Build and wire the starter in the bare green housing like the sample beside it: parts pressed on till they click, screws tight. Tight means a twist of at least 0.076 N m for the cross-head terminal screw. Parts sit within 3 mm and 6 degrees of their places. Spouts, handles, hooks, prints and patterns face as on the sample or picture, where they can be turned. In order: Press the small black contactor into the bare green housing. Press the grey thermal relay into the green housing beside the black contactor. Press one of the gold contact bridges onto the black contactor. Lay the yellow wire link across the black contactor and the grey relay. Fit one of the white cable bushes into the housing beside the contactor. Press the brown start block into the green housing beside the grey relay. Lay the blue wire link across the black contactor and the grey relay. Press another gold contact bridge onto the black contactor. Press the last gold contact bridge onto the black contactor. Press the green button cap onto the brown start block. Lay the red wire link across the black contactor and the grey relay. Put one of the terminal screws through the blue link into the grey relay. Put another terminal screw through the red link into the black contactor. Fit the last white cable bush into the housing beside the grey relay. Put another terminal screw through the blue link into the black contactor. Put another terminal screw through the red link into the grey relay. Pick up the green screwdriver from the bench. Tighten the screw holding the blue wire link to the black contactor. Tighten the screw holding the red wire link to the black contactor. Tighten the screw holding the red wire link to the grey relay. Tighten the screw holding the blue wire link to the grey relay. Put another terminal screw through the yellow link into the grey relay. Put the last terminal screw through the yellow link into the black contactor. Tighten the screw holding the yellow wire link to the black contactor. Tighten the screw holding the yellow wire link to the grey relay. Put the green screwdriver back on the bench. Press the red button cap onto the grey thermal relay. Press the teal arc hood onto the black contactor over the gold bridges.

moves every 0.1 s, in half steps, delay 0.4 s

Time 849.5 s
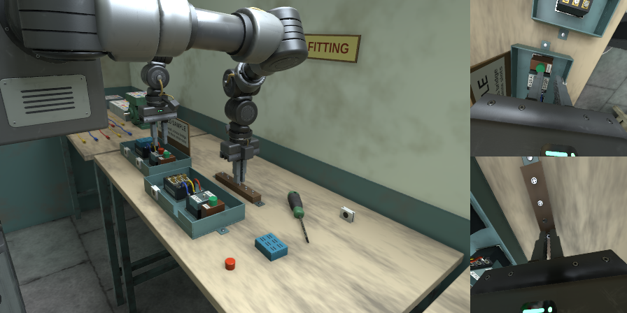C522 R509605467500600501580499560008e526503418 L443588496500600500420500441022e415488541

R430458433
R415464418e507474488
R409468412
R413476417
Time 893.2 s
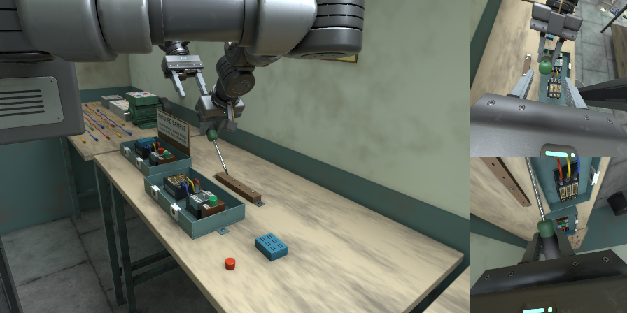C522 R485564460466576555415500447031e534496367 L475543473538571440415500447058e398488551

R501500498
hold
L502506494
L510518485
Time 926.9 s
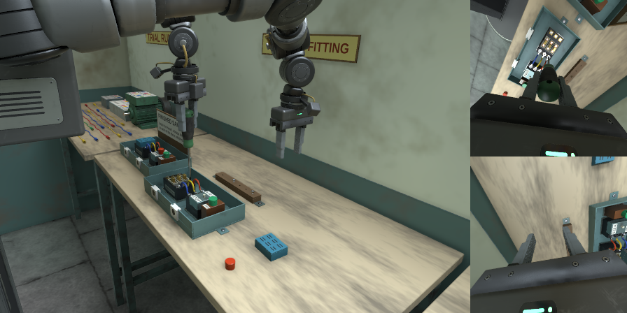C522 R541576448500600500420500441054e524482394 L473562455501600500570499571034e448457499

L497510501499544502500
L497510501499550502500
L497510501499576502500
L498510499501604503500
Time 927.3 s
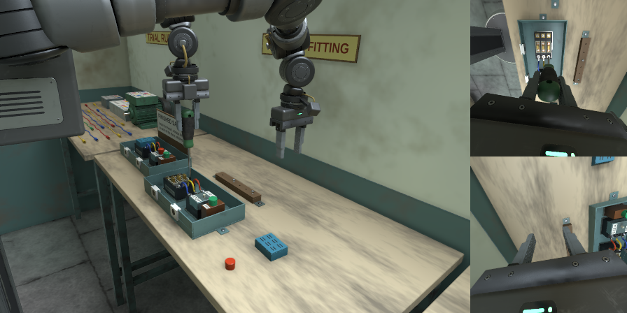C522 R541576448500600500420500441054e524482394 L473562455501600501594499534034e448455497

L498510499501622503500e502492484
L497510501501628503500e502490484
L499510502501628503500e501490485
L499510502501618503500e502494488
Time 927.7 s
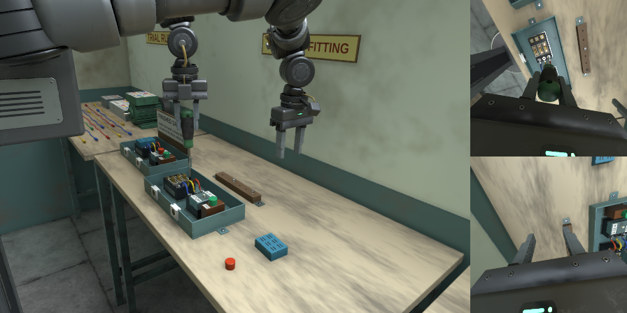C522 R541576448500600500420500441054e524482394 L473562455501600501600499492034e447454496

L499502502499562502500e499492491
L499494502499494502500
L499492502499432502500
L498494499500398500500
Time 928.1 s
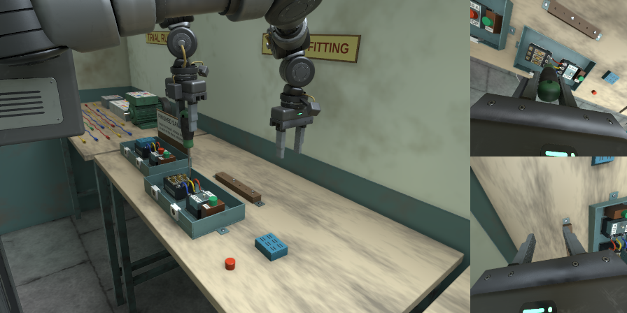C522 R541576448500600501420500441054e524482394 L473562455501600501559500420034e447451493

L498498499500380500500
L499498497500376500500e502514511
L500498500500376500500
L500498500501378498500
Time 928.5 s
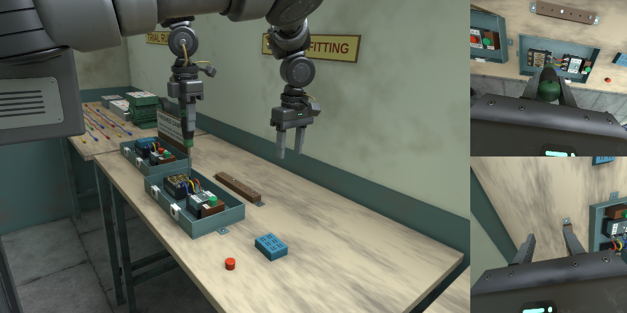C522 R541577448500600500420500441054e524482394 L473561455500600500568501426034e447451495

L500500500501376498500e502514511
L500500500498378499500
L500500500498376499500
L500500500500376500500e502514511
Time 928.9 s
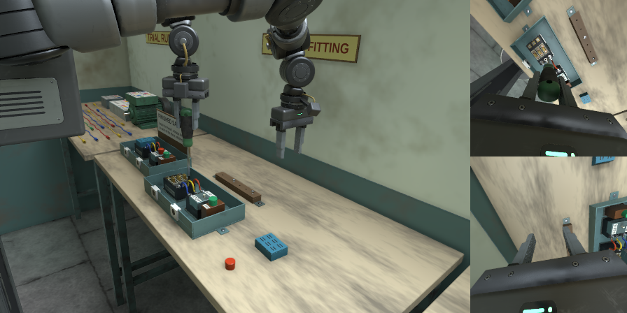C522 R541577448500600500420500441054e524482394 L473561455499600500600501501034e447454497

L500500500500376500500
L500498500500376500500
L500498500500376500500e502514511
L500500500500376500500
